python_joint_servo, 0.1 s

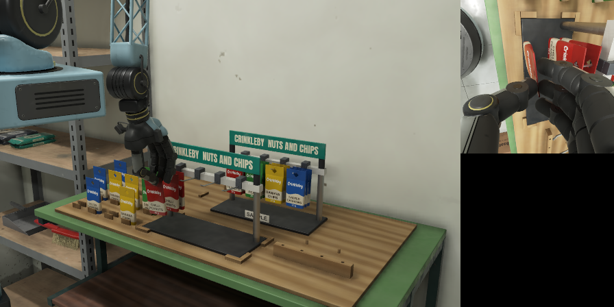R joints -32 50 -2 141 9 -27 9, 452 205 198, 28 7 -96, 93 22 29, 0, tips 0 -11 176, 30 7 178, 0 10 178, -30 8 177. Torso joints 873. Camera -186 -925 614, 60 75 -26, 78 -62 0
arm.servo_j([-0.563, 0.866, -0.027, 2.464, 0.156, -0.476, 0.165])
arm.gripper.move(0.000)
arm.move_thumb(0.000, -0.011, 0.176)
arm.move_index(0.030, 0.007, 0.178)
arm.move_middle(0.000, 0.010, 0.178)
arm.move_ring(-0.030, 0.008, 0.177)
torso.move(0.873)

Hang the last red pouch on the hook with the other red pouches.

arm.servo_j([-0.556, 0.855, -0.034, 2.430, 0.150, -0.431, 0.156])
arm.move_thumb(0.000, -0.006, 0.174)
arm.move_index(0.030, 0.006, 0.178)
arm.move_middle(0.000, 0.004, 0.176)
